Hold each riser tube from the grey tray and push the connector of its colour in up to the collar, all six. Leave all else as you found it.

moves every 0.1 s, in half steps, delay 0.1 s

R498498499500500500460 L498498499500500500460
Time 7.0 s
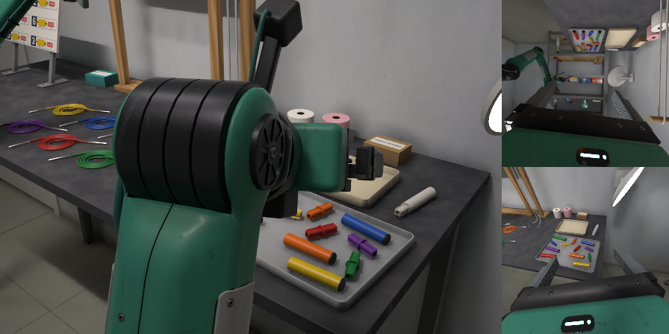C527 R516556355540546580592486462110e476612270 L442533482563543436575488565110e342572497

R492506515498492501460 L514508492507500496460
R481520541494476502460 L539524478519502488460
R475530557492466500460 L559538468528502483460
R474532562492464500468 L567542466532502482472
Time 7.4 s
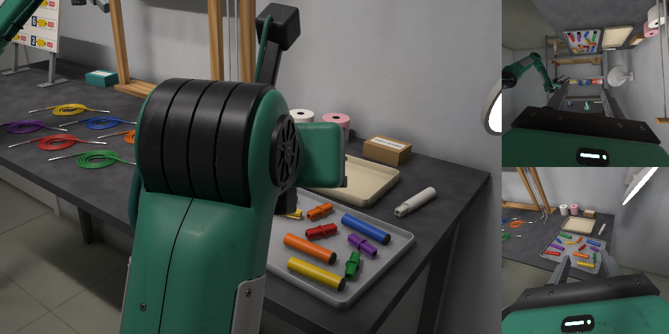C527 R514559361530548582595486473050e477611270 L448537479565546439574478563054e344573496

R473532562494464502500 L567540466534502482500
R470532561492464502500 L567540466534504482500
R470532561492464500500 L567540466534504480500
R470532561492464500500 L567540466532502480500
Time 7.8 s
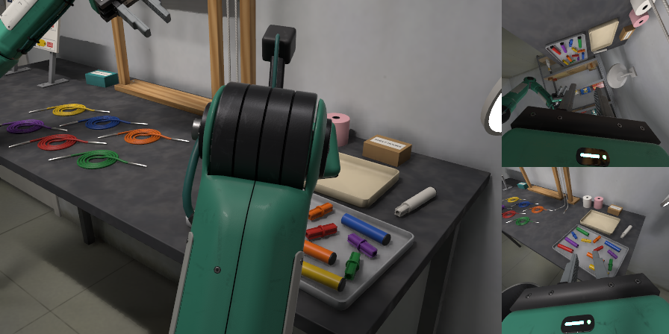C527 R508566374507554584599486500028e481608271 L463546472570550450571453552036e351576493

R471532558492464502500 L565540466532502482500
R471532558492462502500 L565540466534502482500
R471532558492462502500 L567538466534502480500
R471530558492464500500 L568538468532502480500
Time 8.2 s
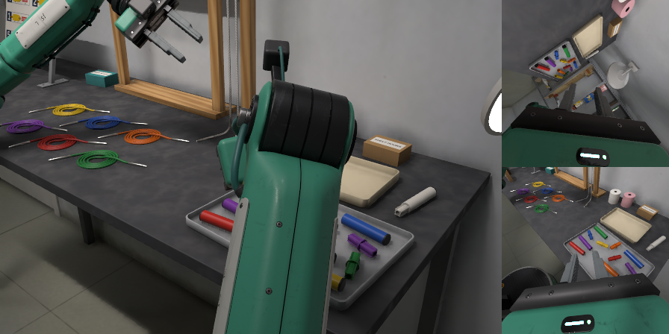C527 R503574387484559579595489528028e489601274 L478555465576551461564432536036e359579489

R473530558494464500500e542480550 L569538471532502480500
R473532558494464502500e536498566 L569538473532502482500
R473536556492464502500e531510578 L566536476530502483500
R474540552492464500500 L561530480528502483500
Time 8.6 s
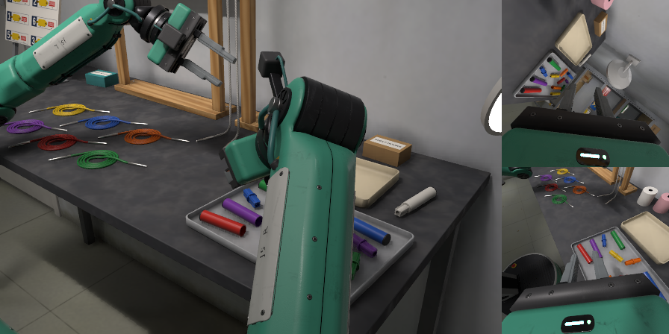C527 R497582400463563569585492553028e497596284 L494564458582549471554418517036e366582484

R476544545492462500500 L542520488519500488500
R480550537492464502500
R483556526492466502500
R487558512494468500500
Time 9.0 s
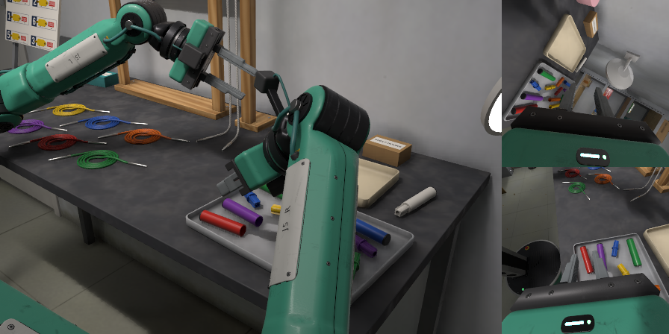C527 R493593409445566552567498574028e501600300 L502568456586546476549413507036e372583481

R492542502496478499500 L498498499
R498518499498490501500
hold
R498498499
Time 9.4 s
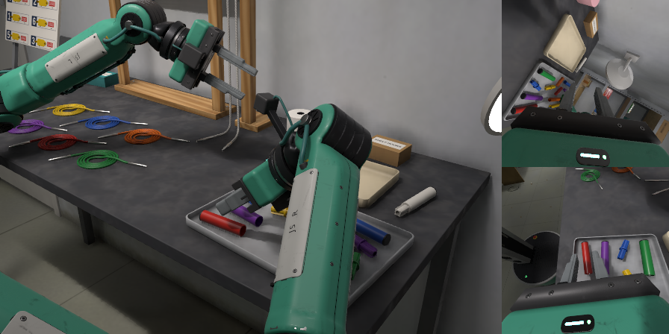C527 R492600410438566542556500583028e501602306 L502568456586546476549413507036e372583481

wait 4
R496496499 L496496499
L494496500
R496496499
hold
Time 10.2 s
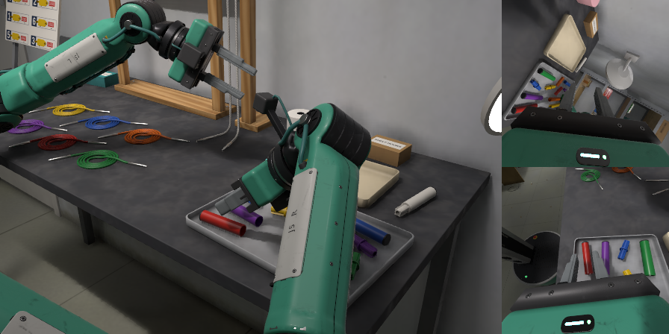C527 R492600409439567542557500582028e501602306 L501567456586546476549413507036e371583481

hold
R498502499
R498518499499500498500
R497534497
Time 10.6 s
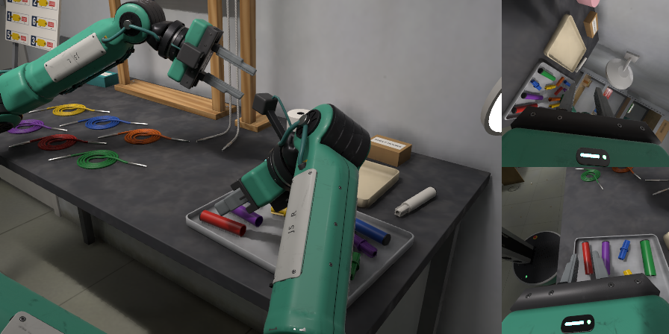C527 R492601409439567542557500582028e501602306 L501567456586546476549413507036e371583481

R498538499
R498534499
R498522501
R498512501
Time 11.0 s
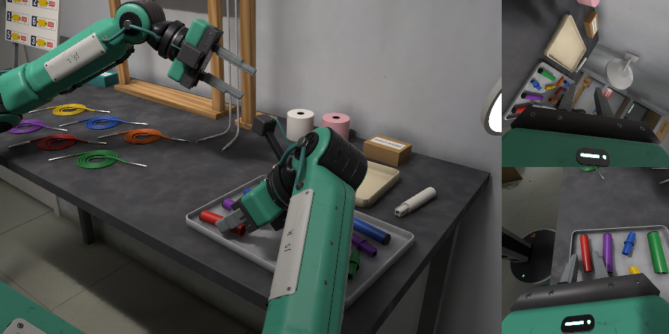C527 R492609409439567542557500582028e499605303 L501567456586546476549413507036e371583481

hold
hold
R498496499500500500472
hold
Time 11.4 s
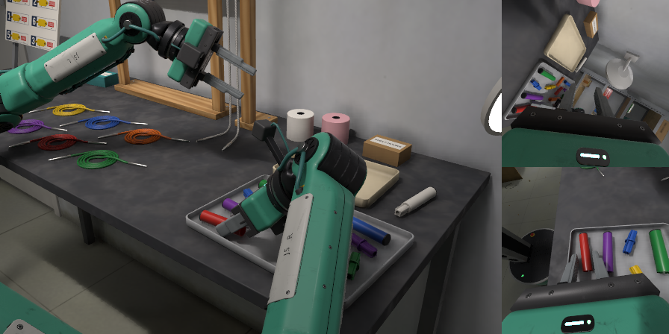C527 R492610409439567542557500582028e499605303 L501567456586546476549413507036e371583481

R498498499
hold
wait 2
R498482499
R498464501500502500500
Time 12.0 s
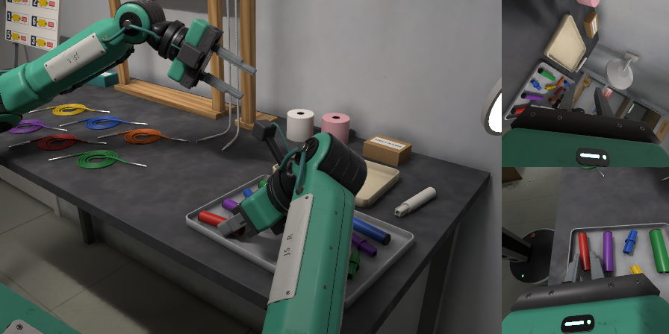C527 R492610409439567542557500582018e499605303 L501567456586546476549413507036e371583481

R503448510497510505500e511492522
R506440521493518511500e512492532
R512440532491524513500
R515444537492528515500
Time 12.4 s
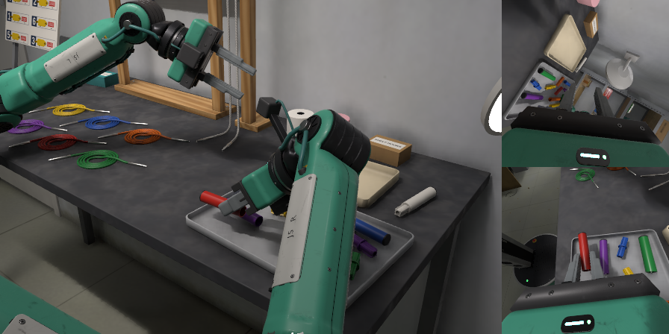C527 R493600411439566545562504578018e501603307 L501567456586546476549413507036e371583481

R518450541491530517500
R519452542491530517500
R519454544492528515500
R522454546492530515500
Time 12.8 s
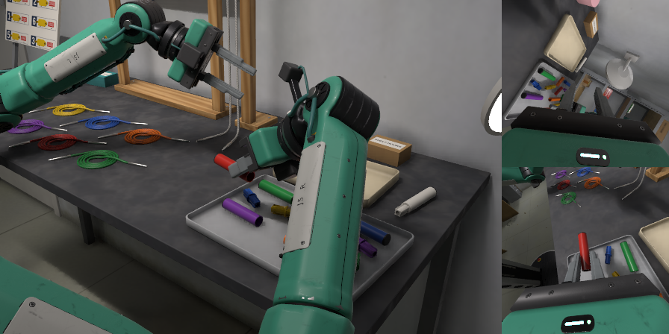C527 R497589420442562553576518562018e504600314 L501567456586546476549413507036e371583481

R520456546490530515500
R520456546490530515500
R520456546490530515500
R518456547490528515500
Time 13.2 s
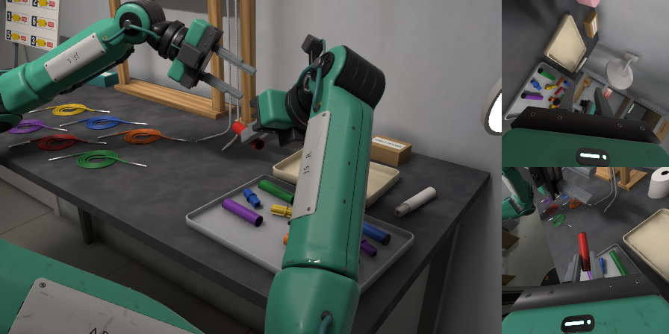C527 R502580430448560560585531543018e506596322 L501567456586546476549413507036e371583481

R517458549492528515500e506484550
R513462552492530515500e503486551
R508472554492526515500
R500480550493520511500
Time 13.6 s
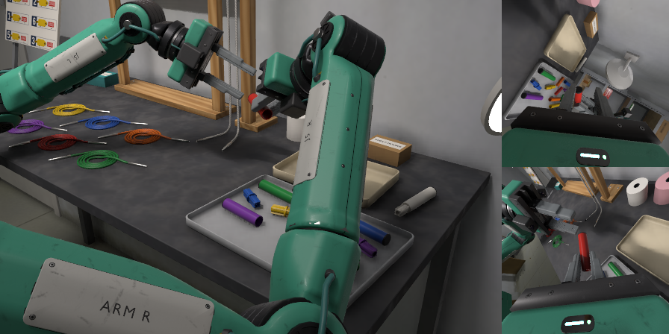C527 R506572441454559567587544521018e508592332 L501567456586546476549413507036e371583481

R497490532497512505500
hold
R499498498500502500500
hold
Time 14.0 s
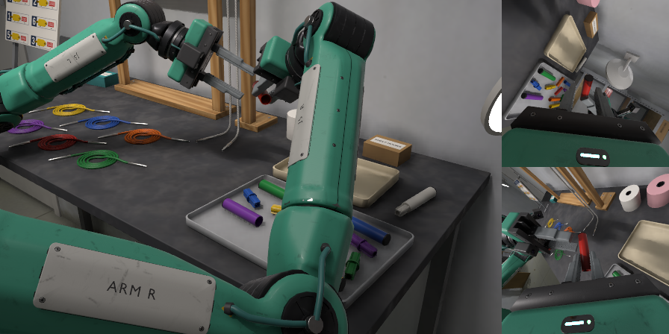C527 R506570448458559569587549511018e508591338 L501567456586546476549413507036e371583481

hold
hold
L515502494499498498500e517506487
L530508489499496498500e529506479
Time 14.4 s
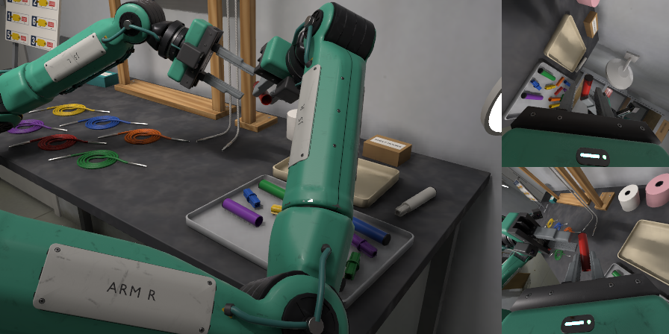C527 R507570448458559569587549511018e508591337 L501567456586546476549413507036e371583481

R498498499 L534512488
L525510493500498500500
L513506496
L505502496
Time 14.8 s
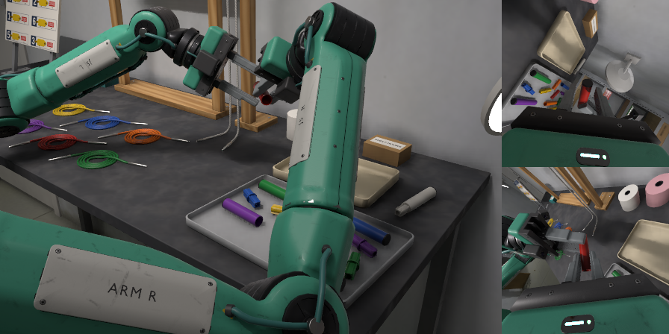C527 R507570448458559569587549511018e508591337 L508570454586546478548413508036e376584478

hold
hold
L498498501500500500464
hold
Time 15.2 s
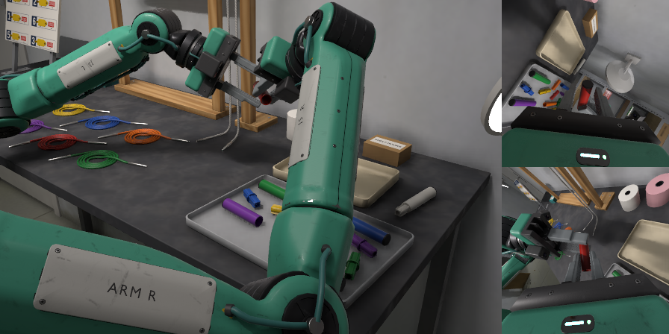C527 R507570448458559569587549511018e508591337 L509570454586546478548413508036e377584477

hold
hold
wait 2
R498498499500500500512
hold
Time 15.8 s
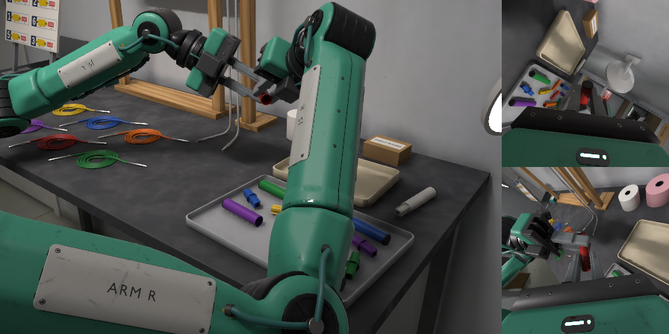C527 R507570448458559569587549511018e508591337 L509571454586546478548413508018e377583477

hold
R496496501
R502492487499502498500
R514484463497508497500
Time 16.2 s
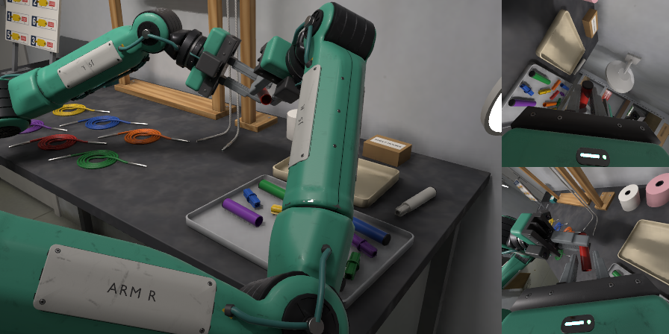C527 R507570448458559569586549511030e508591337 L509571454586546478548413508018e377583477

R522486446494518495500
R521500444489526493500 L497496497
R519516451487532491500
R516526456486534489500
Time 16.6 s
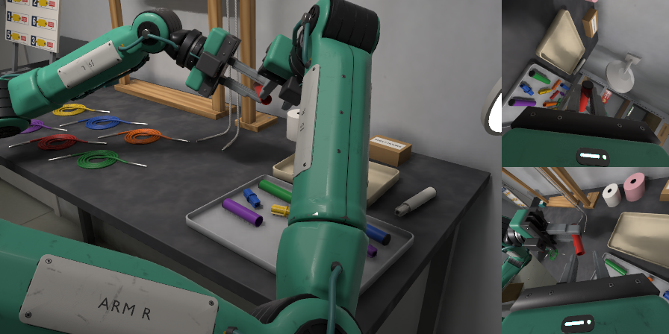C527 R512569437471564571589545495030e510589327 L509570453586546478548413508018e377583477

R513532459486534489490
R513534461485534490500
R513534461486536489500
R513536461486536489500 L496498501
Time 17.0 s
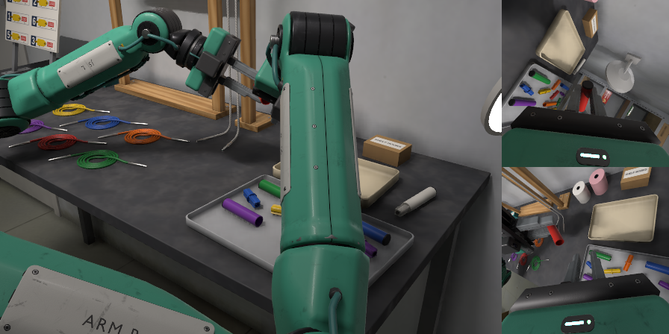C527 R515576428495573568587536467020e510587315 L509570454586546478548413508018e377583477

R511536459486534489500
R511536461487534491500
R513534461486534489500
R513536459485534490500 L498498499
